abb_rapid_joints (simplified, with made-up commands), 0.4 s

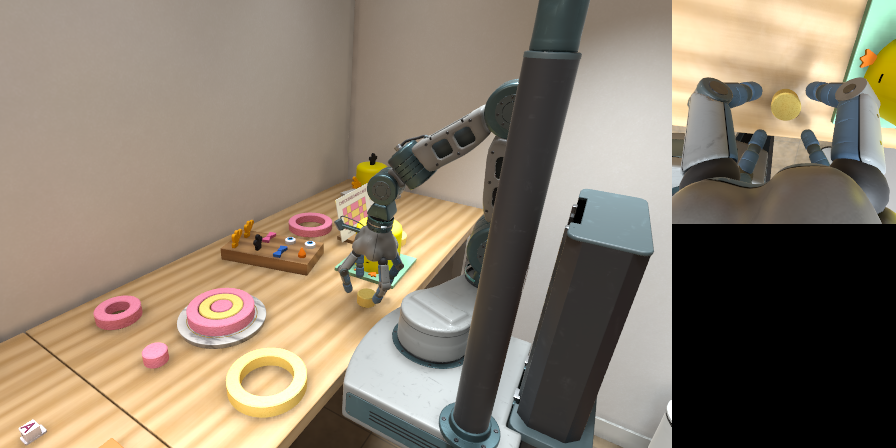R joints 111 -119 -4 140 2 37 134, 270 -123 59, 11 -1 -99, -60 -80 -6, 82, tips 0 -51 158, 51 0 158, 0 50 158, -51 0 158. Torso joints 585. Base. Camera -121 658 609, 48 -77 -41, -84 -54 3
MoveAbsJ [111.1,-119.4,-3.6,139.9,1.5,37.4,134.4], v10, fine, tool0;
g_MoveTo 82.0;
Set_thumb [0.0,-50.5,157.5];
Set_index [50.6,0.0,157.6];
Set_middle [0.0,50.5,157.6];
Set_ring [-50.7,0.0,157.9];
Set_torso [585.1];
Set_base [0.0,0.0,0.0];

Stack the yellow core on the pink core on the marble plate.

MoveAbsJ [111.8,-119.0,1.0,141.0,1.3,31.7,133.6], v80, fine, tool0;
g_MoveTo 52.3;
Set_thumb [0.0,-33.2,157.6];
Set_index [33.6,0.0,157.7];
Set_middle [0.0,33.4,157.7];
Set_ring [-33.0,0.0,158.0];
